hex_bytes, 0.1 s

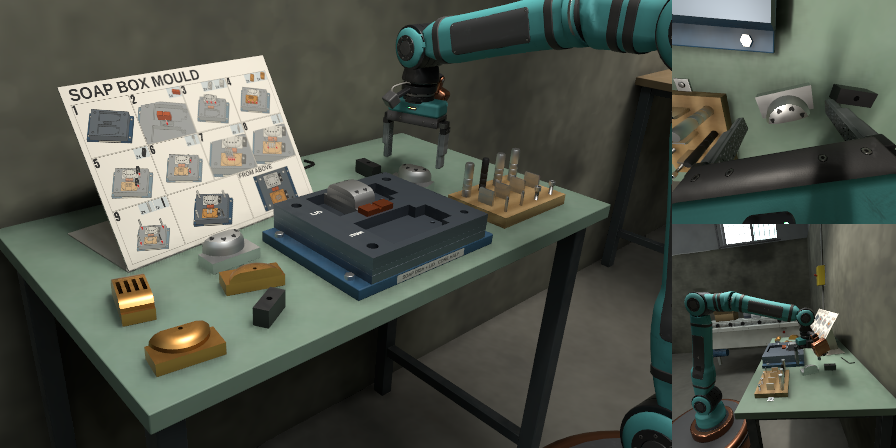R 175 439 1289, 0 100 0, -84 0 54, 109. Camera 1332, 1 42 91, 100 -3 0

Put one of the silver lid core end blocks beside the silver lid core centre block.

7F580986080080080002F
